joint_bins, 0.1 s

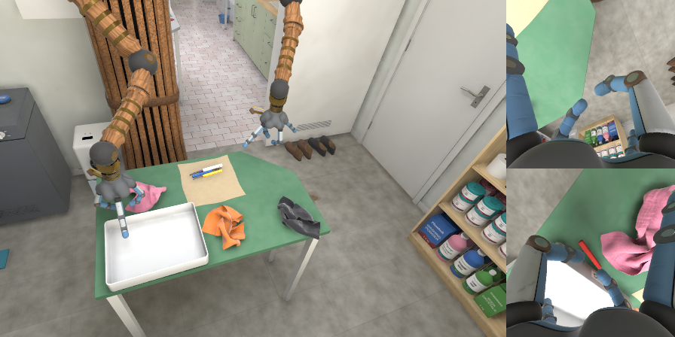R joints -69 43 106 86 -42 -76 -122, 585 -147 910, 1 0 -100, -2 100 0, 38, tips 0 -28 163, 146 0 158, 0 30 164, -146 0 157. L joints 88 79 -137 104 62 -49 42, 405 549 969, 0 0 -100, -98 -17 0, 26, tips 0 23 163, 146 0 158, 0 -23 163, -146 0 158. Torso joints 676. Base. Camera 1378 15 1860, -64 30 -70, 34 94 9

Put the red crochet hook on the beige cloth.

126 130 128 131 125 122 128 40 128 130 128 128 128 128 128 128 128 128 128 128 128 128 128 128 128 128 128 34 128 128 128 128 128 128 128 128 128 128 128 128 128 128 128 128
